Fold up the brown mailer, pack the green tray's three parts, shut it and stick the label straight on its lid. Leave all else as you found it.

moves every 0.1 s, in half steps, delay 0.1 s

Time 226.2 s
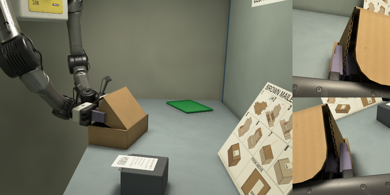C513 R463580522593507463463504407002e404522480 L480579571596505472472495404002e409547655

hold
hold
hold
hold
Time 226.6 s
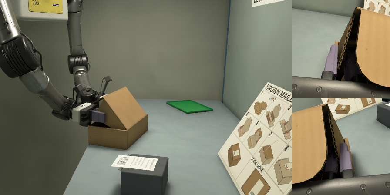C513 R463580522593507463463504407002e404522480 L480580571596506472473495404018e409547655

hold
L477498506
L437496517
L411496526
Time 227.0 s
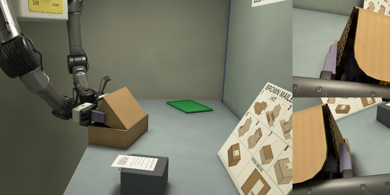C513 R463580522593507463463504407002e404522480 L477579572596506472472495404018e408547656

L414496525
L446486535
L480472564
L503460573504504501500
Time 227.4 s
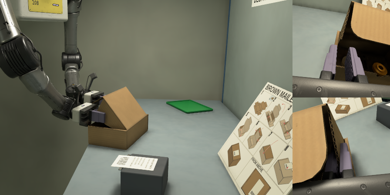C513 R463580522593507463463504407002e404522480 L463577579596507472472495404018e399545664

L507454549515510503500
R499500502 L503454519524516507500
L500456503529520508500
L497458498530520509500
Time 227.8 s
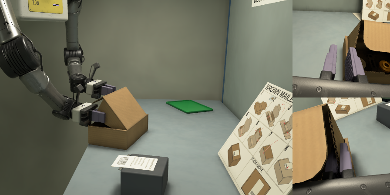C513 R463580522593507463463504407002e404522480 L464568588593514466465506407018e398540678

L496458495531520507500e523486530
L497460493531522507500
L499460494530522509500
L497458493530520509500
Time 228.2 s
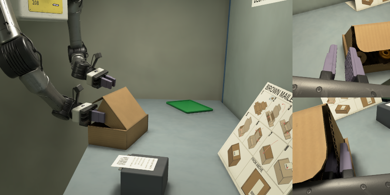C513 R463580522593507463463504407002e404522480 L463560587586528457450523416018e402536685

L496460492530520509500
L497462491531522507500
L496462485531522507500
L496466478530520509500
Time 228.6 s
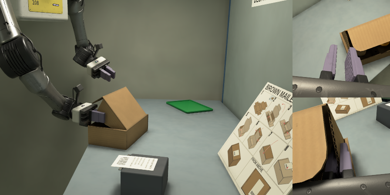C513 R463580522593507463463504407002e404522480 L462551585577543452437537432018e412534688

L496472471530520509500
L495478465530520509534
L495484462530522509500
L494490459530522509500
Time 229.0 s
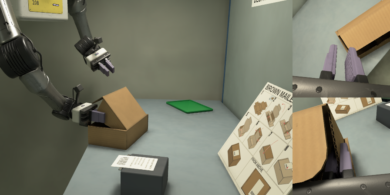C513 R463580522593507463463504407002e404522480 L461546579567558453426545451018e423536682

L495492458532520510500
L495494458532520510500
L495494458530520509500
L495496458530520509500e550504425
